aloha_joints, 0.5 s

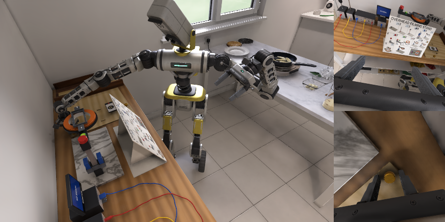R joints 66 59 -88 23 -77 72 -52, 404 -657 21, 0 0 -100, 23 -97 0, 44. L joints 23 61 26 131 -67 92 -2, 328 237 380, 40 -70 -59, -84 -54 8, 110. Torso joints 411. Base. Camera 1060 167 849, -74 -21 -64, -23 97 -5
[0.394, 1.069, 0.448, 2.289, -1.165, 1.603, -0.041, 1.00, 1.149, 1.038, -1.537, 0.397, -1.346, 1.249, -0.914, 0.40, 0.411, 0.000, 0.000, 0.000]

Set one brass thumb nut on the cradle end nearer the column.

[0.393, 1.068, 0.448, 2.289, -1.165, 1.604, -0.041, 1.00, 1.150, 1.039, -1.537, 0.397, -1.346, 1.250, -0.914, 0.00, 0.411, 0.000, 0.000, 0.000]
